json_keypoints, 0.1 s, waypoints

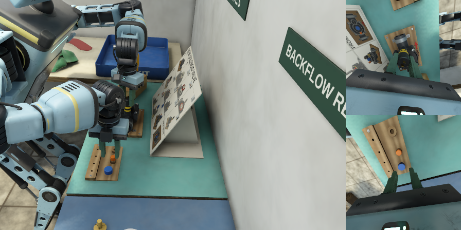R 414 -329 82, 0 0 -100, 100 -2 0, 32. L 429 -77 125, 0 0 -100, -89 46 0, 28. Base. Camera 580 -1047 703, 2 84 -54, 100 3 8
{"right": {"points": [413.5, -329.1, 201.6, 388.1, -328.5, 81.6, 439.7, -329.5, 81.7]}, "left": {"points": [429.3, -77.7, 245.1, 408.1, -66.1, 125.2, 450.5, -88.3, 125.1]}, "base": [0.0, 0.0, 0.000]}

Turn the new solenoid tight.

{"right": {"points": [413.6, -328.8, 201.7, 388.2, -328.2, 81.6, 439.8, -329.3, 81.7]}, "left": {"points": [429.4, -78.6, 245.6, 421.2, -72.2, 125.6, 437.5, -83.8, 125.6]}, "base": [-0.1, -0.2, 0.000]}
